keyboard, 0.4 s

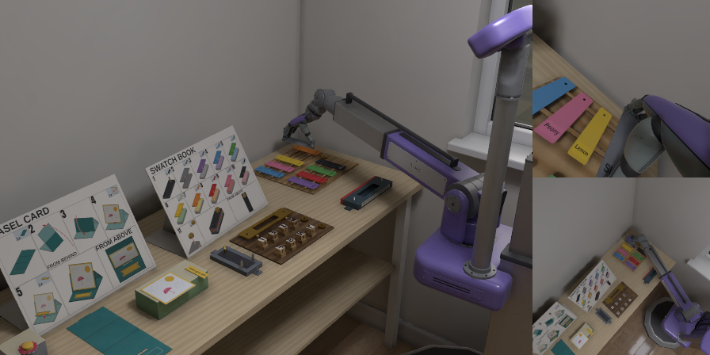R 120 1049 2410, 2 100 -1, -79 2 61, 93, tips 15 -19 118, 21 111 115, 4 112 119, -12 112 116, -28 102 98. Base. Camera 1135, 0 45 90, 100 0 0

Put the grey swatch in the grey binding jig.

> a5 r12 s93 ring 0 1 -1
